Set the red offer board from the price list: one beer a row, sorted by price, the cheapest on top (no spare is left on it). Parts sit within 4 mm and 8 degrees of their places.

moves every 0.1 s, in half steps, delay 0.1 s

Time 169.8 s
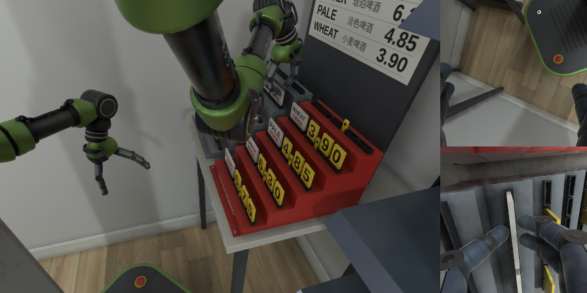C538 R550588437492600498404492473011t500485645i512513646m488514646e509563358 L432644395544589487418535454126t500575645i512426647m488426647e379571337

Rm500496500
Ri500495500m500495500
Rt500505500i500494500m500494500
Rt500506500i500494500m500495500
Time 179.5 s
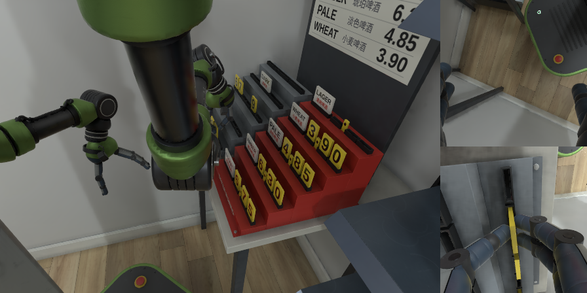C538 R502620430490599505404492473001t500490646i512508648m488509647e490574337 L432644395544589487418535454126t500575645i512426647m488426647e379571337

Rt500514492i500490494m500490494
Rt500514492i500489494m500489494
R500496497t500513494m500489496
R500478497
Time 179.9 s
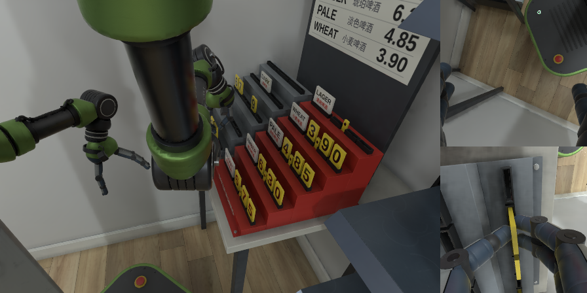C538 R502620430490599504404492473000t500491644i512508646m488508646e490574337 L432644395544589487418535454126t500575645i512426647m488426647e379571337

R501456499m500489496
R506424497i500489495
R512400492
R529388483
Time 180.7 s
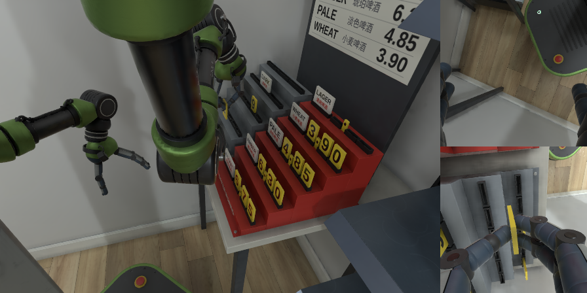C538 R511594425490599505404492473000t500491645i512508646m488508646e492574340 L432644395544589487418535454126t500575645i512426647m488426647e379571337

R605438444
R609448439
R612452439
R612454439
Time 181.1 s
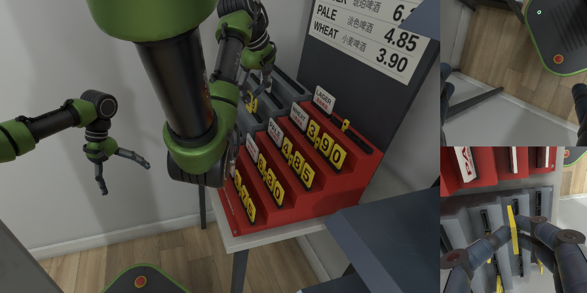C538 R531583415490599505404491473000t500491645i512508646m488508646e499573339 L432644395544589487418535454126t500575645i512426647m488426647e379571337

R612454439499500501500
R612456439
R612456439
R612456439
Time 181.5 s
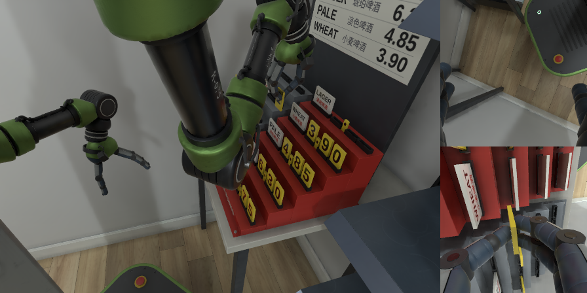C538 R550575405488599504404490473000t500491645i512508646m488508646e507572339 L432644395544589487418535454126t500575645i512426647m488426647e379571337

R612456439
R612456439
R608462441
R595482449
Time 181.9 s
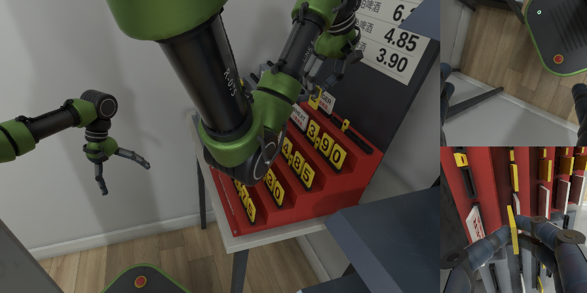C538 R566569397488599504404490473000t500491645i512508646m488508646e514570340 L432644395544589487418535454126t500575645i512426647m488426647e379571337

R577508457
R550528472
R522536485
R505528494
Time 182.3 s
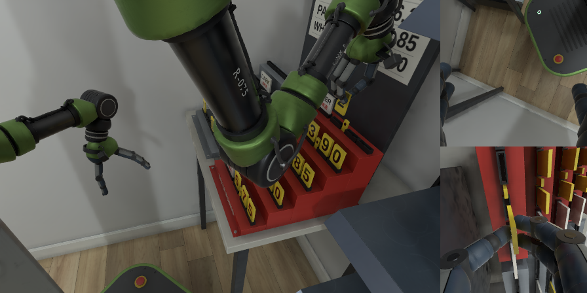C538 R579570390488599504404490473000t500491645i512508646m488508646e521569338 L432644395544589487418535454126t500575645i512426647m488426647e379571337

hold
hold
hold
hold
hold
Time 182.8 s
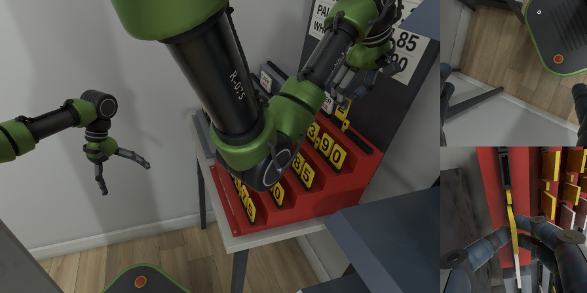C538 R579573390489599504404490473000t500491645i512508646m488508646e520570336 L432644395544589487418535454126t500575645i512426647m488426647e379571337

hold
R497498500
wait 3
R497500497m500488494
R497504497
R497508497
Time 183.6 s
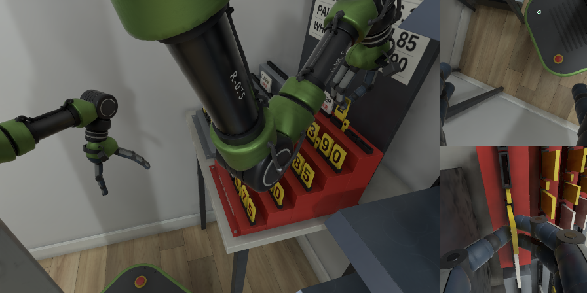C538 R579573390489599504404490473000t500491645i512508646m488508646e519570337 L432644395544589487418535454126t500575645i512426647m488426647e379571337

R499512499499500501500
R499512499
R500514497499502501500
R500514497
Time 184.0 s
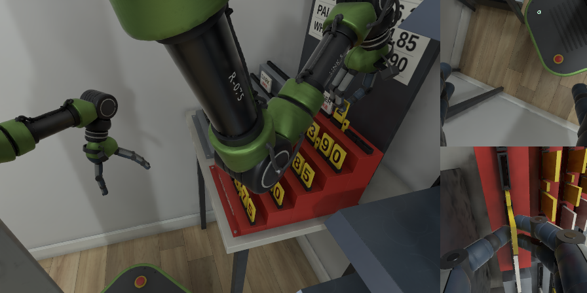C538 R579575390488599504404489473000t500491645i512508646m488508646e519570336 L432644395544589487418535454126t500575645i512426647m488426647e379571337

R499514499
R499512499
hold
hold
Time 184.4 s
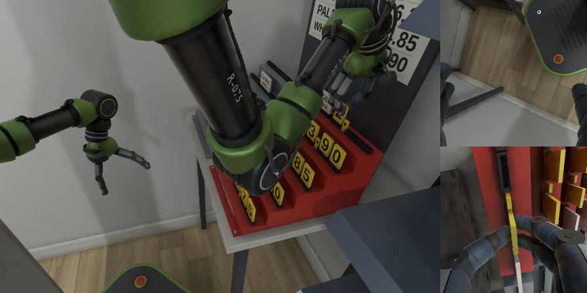C538 R579578390488599504404489474000t500491645i512508646m488507646e518571335 L432644395544589487418535454126t500575645i512426647m488426647e379571337

hold
Rt500512495m500489495
Rt500506498i500495498m500495498
Rt500499500i500501500m500501500
Rt500499500i500502500m500502500
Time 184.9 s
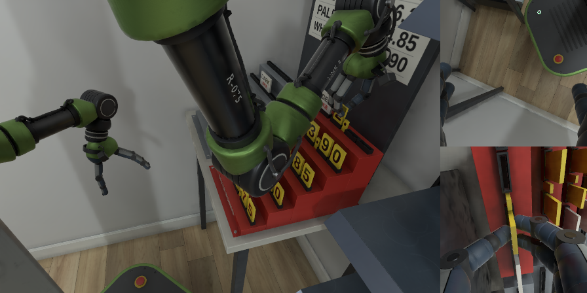C538 R579578390488599504404489474000t500490645i512508646m488508646e518571335 L432644395544589487418535454126t500575645i512426647m488426647e379571337

Rt500497500i500503500m500503500
Rt500497500i500503500m500503500
hold
Ri500503500m500502500
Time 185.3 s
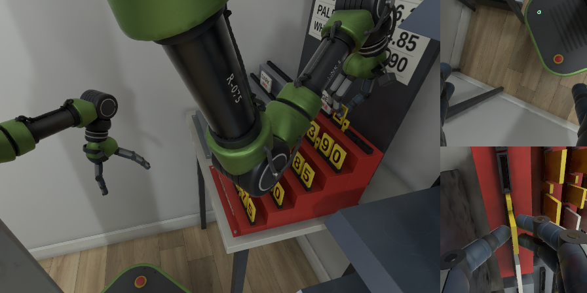C538 R579578390488599504404489474007t500487645i512511647m488511646e518571335 L432644395544589487418535454126t500575645i512426647m488426647e379571337

Ri500501500
R499486499t500497500i500504500m500504500
R497466500
R488444516
R472432540503500500500
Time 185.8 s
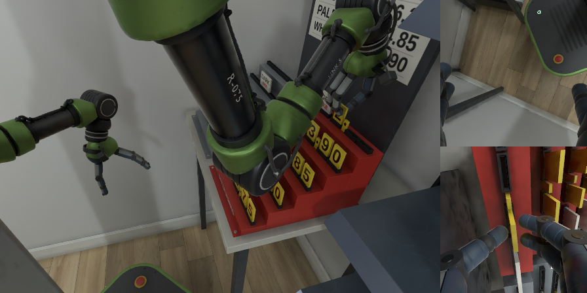C538 R579576390488599504404489474013t500485645i512515647m488515646e519570336 L432644395544589487418535454126t500575645i512426647m488426647e379571337

R454446569t500499500
R438474592503500500500
R429502605
R423518611503500500500
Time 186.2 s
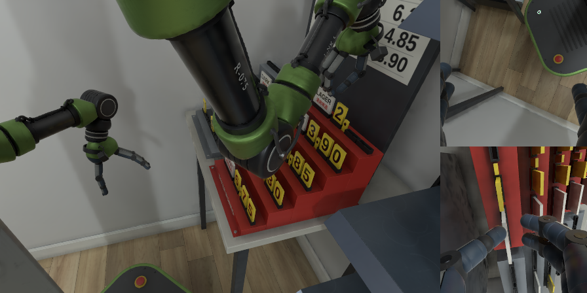C538 R573568400488599505404490474015t500483645i512516647m488516646e520567343 L432644395544589488418535454126t500575645i512426647m488426647e379571337

R425524613
R425526613504498501500
R426526611504498501500
R426526611
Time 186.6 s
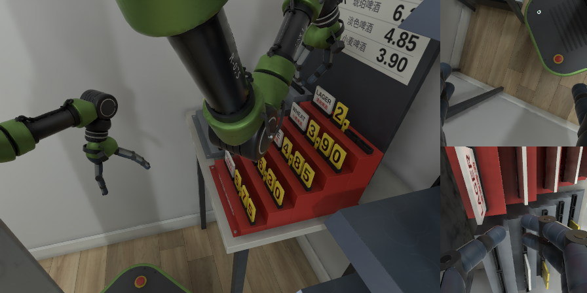C538 R561571419488599505404490474016t500483645i512516647m488516646e515565351 L432644395544589487418535454126t500575645i512426647m488426647e379571337

R426526611504500498500
R425526613504500498500
R425526613
R425526613506500500500
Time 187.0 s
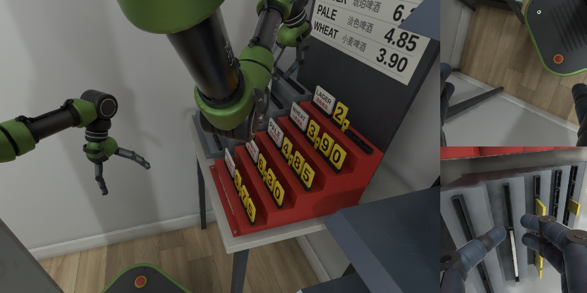C538 R548576438488599507404490473016t500483645i512516647m488516646e510562359 L432644395544589487418535454126t500575645i512426647m488426647e379571337

R426526611
R426526611506500500500
R428526610
R428526610
